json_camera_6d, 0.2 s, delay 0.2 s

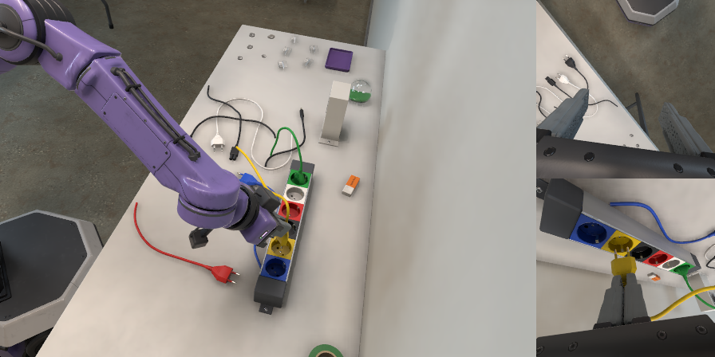R 21 86 728, 49 30 82, -52 -65 55, 6. L -326 -433 865, -6 67 74, -52 -65 55, 94. Camera 709, 6 -67 -74
{"right": {"position": [0.021, 0.086, 0.728], "rotation": [-0.695, 0.699, 0.166, -0.524, -0.651, 0.550], "gripper": 0.006}, "left": {"position": [-0.326, -0.433, 0.865], "rotation": [-0.853, 0.345, -0.392, -0.518, -0.652, 0.553], "gripper": 0.094}}

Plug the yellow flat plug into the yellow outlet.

{"right": {"position": [0.018, 0.097, 0.738], "rotation": [-0.633, 0.728, 0.264, -0.517, -0.651, 0.556], "gripper": 0.000}, "left": {"position": [-0.326, -0.433, 0.865], "rotation": [-0.853, 0.345, -0.392, -0.518, -0.652, 0.553], "gripper": 0.094}}
